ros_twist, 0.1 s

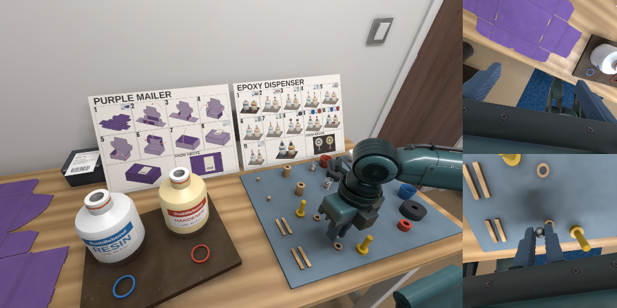R 294 -341 65, 0 0 -100, 3 -100 0, 15. L 411 442 423, 0 0 -100, 16 -99 0, 110. Base. Head -19 36. Camera 111 -28 489, 76 -26 -59, -32 -95 0

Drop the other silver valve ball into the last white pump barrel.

right_twist: {linear: {x: 0.094, y: 0.152, z: 0.118}, angular: {x: 0.00, y: 0.00, z: 0.00}}
right_gripper: {position: 0.012}
left_twist: {linear: {x: 0.000, y: 0.000, z: 0.000}, angular: {x: 0.00, y: 0.00, z: 0.00}}
left_gripper: {position: 0.110}
cmd_vel: {linear: {x: 0.000, y: 0.000}, angular: {z: 0.00}}
head: {pan: 0.00, tilt: 0.00}
